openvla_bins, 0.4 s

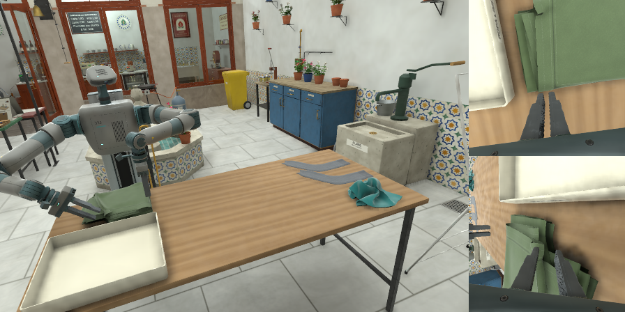R -626 260 1228, 74 47 48, -60 79 15, 31. L -403 172 1270, 7 92 38, -35 -34 87, 9. Base. Camera 728, -7 -92 -39

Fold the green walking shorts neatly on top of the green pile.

128 128 128 128 128 128 63 128 128 128 128 128 128 19 128 128 128
